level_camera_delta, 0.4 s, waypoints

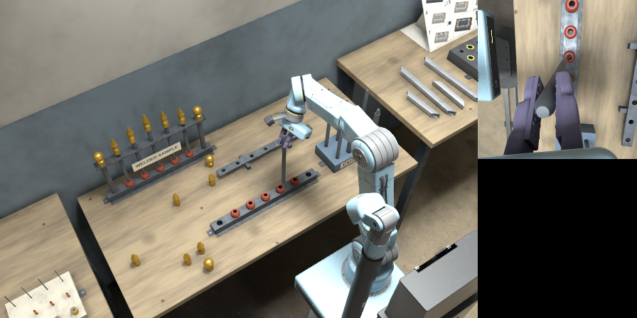R 72 1239 1029, -34 88 -32, -69 0 72, 13. Base. Camera 1562, -4 79 61, 100 6 0

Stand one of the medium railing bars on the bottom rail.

R392521448500492500487 B500500500
